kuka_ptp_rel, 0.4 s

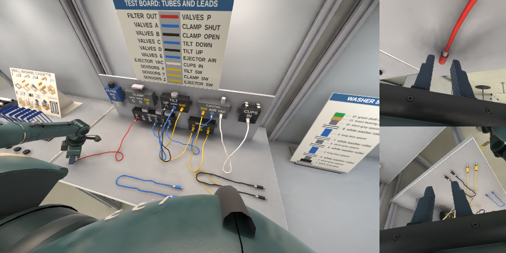R joints 119 118 -100 122 106 -97 -52, 261 -437 281, 19 34 -92, -88 47 -1, 28. L joints 65 75 -108 67 71 -71 137, 277 680 26, -38 43 -82, -74 -67 -1, 28. Torso joints 501. Base. Head 15 45. Camera 108 21 591, 68 18 -71, 26 -97 0

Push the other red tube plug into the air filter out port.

R: PTP_REL {A1 0.00, A2 -0.24, A3 0.00, A4 0.18, A5 0.00, A6 0.06, A7 0.38}
L: PTP_REL {A1 -1.70, A2 -1.58, A3 -0.17, A4 -2.34, A5 0.96, A6 1.66, A7 -0.19}
L: GRIP(0.0)
